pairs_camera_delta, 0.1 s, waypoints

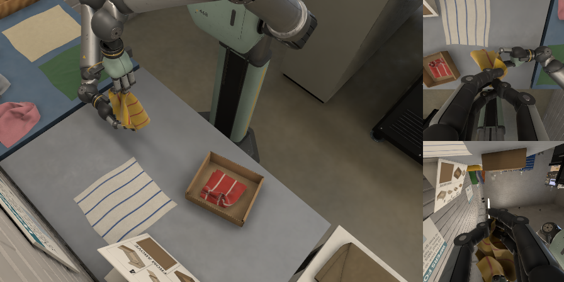R -289 -61 1227, 78 52 -35, 63 -64 44, 0, tips 0 -7 147, 23 0 147, 0 10 148, -23 3 147. L -275 -164 1039, -9 51 86, -67 -67 33, 0, tips 0 5 143, 23 8 143, 0 -11 148, -23 4 143. Base. Camera 1202, 8 -50 -86

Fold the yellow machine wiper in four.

R: position x=+0 y=+0 z=+0 thumb thumb_x=+0 thumb_y=+20 thumb_z=-11 index index_x=+0 index_y=-8 index_z=-5 middle middle_x=+0 middle_y=-13 middle_z=-6 ring ring_x=+0 ring_y=-7 ring_z=-4 | L: position x=+0 y=+0 z=-1 rotation rx=+0.2 ry=-0.1 rz=-0.3 thumb thumb_x=+0 thumb_y=-10 thumb_z=-5 index index_x=+0 index_y=+0 index_z=+0 middle middle_x=+0 middle_y=+13 middle_z=-6 ring ring_x=+0 ring_y=+0 ring_z=+0 | base forward=+0 left=+0 turn_left=+0.0
